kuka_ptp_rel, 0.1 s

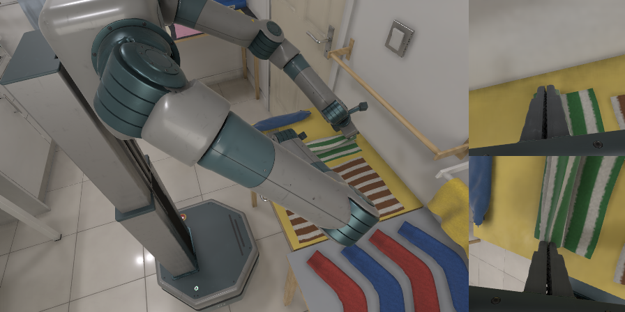R joints 49 28 -103 105 44 -44 90, 392 32 807, 1 49 -87, -2 -87 -49, 3. L joints 62 0 -112 52 30 -56 84, 770 25 815, 62 16 -77, -1 -98 -21, 2. Torso joints 906. Base. Camera 132 -585 1641, 12 63 -77, 95 -30 -9

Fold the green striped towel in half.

R: PTP_REL {A1 0.13, A2 -0.13, A3 0.08, A4 0.36, A5 -0.10, A6 -0.68, A7 0.38}
R: GRIP(0.2)
L: PTP_REL {A1 0.29, A2 0.49, A3 0.12, A4 0.90, A5 0.08, A6 -0.17, A7 0.12}
L: GRIP(5.1)
